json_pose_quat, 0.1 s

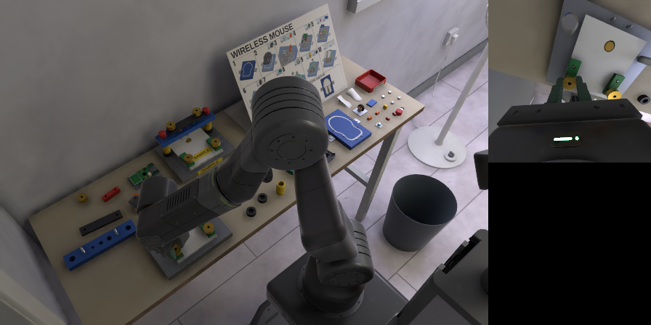R 346 270 59, 0 0 -100, 41 -91 0, 25. Base. Camera -125 396 945, 51 -38 -77, -62 -79 -2
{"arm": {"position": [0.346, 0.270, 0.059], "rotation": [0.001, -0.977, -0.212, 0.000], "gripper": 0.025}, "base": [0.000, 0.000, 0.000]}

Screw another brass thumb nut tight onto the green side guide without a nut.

{"arm": {"position": [0.346, 0.270, 0.060], "rotation": [0.000, -1.000, 0.031, 0.000], "gripper": 0.000}}
